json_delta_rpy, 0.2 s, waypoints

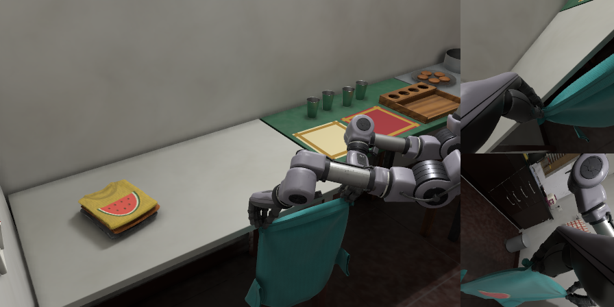R 439 11 902, 39 30 -87, -30 94 19, 0, tips 12 43 125, 21 51 126, 5 52 127, -11 47 122, -28 48 110. L 691 150 901, 17 6 -98, -58 81 -5, 0, tips 14 -42 125, 21 -56 127, 5 -52 127, -11 -47 122, -28 -49 109. Base. Camera 671 1088 1703, 10 -85 -52, -99 -11 -2

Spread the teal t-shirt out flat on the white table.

{"right": {"position": {"x": 0.4, "y": -0.4, "z": 0.0}, "rotation": {"roll": -0.4, "pitch": -0.5, "yaw": 0.0}, "thumb": {"thumb_x": 8.9, "thumb_y": 40.9, "thumb_z": -24.0}, "index": {"index_x": -1.9, "index_y": -24.3, "index_z": -12.5}, "middle": {"middle_x": 0.0, "middle_y": -14.1, "middle_z": -7.7}, "ring": {"ring_x": 0.5, "ring_y": 0.0, "ring_z": 0.0}, "little": {"little_x": -0.1, "little_y": 0.5, "little_z": -0.1}}, "left": {"position": {"x": 0.5, "y": -0.3, "z": 0.0}, "thumb": {"thumb_x": 7.4, "thumb_y": -42.5, "thumb_z": -24.7}, "index": {"index_x": -2.1, "index_y": 25.7, "index_z": -12.4}, "middle": {"middle_x": 0.0, "middle_y": 15.3, "middle_z": -8.4}, "ring": {"ring_x": 0.5, "ring_y": 0.0, "ring_z": 0.0}, "little": {"little_x": 0.0, "little_y": 0.1, "little_z": 0.0}}, "base": {"forward": 14.8, "left": -26.3, "turn_left": 0.0}}
